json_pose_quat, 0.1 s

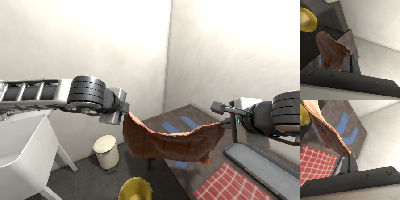R 442 -178 1149, 71 1 -71, 71 1 71, 3. L 439 189 1149, 71 1 -71, 71 0 71, 3. Base. Head 12 28. Camera 129 20 1384, 86 18 -47, 21 -98 0
{"right": {"position": [0.442, -0.178, 1.149], "rotation": [0.270, 0.651, 0.656, 0.271], "gripper": 0.003}, "left": {"position": [0.439, 0.189, 1.149], "rotation": [0.268, 0.652, 0.655, 0.272], "gripper": 0.003}, "base": [0.000, 0.000, 0.000], "head": [0.211, 0.490]}

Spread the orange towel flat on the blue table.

{"right": {"position": [0.441, -0.178, 1.149], "rotation": [0.270, 0.650, 0.657, 0.272], "gripper": 0.000}, "left": {"rotation": [0.268, 0.651, 0.656, 0.272], "gripper": 0.005}, "base": [-0.018, -0.001, 0.121]}
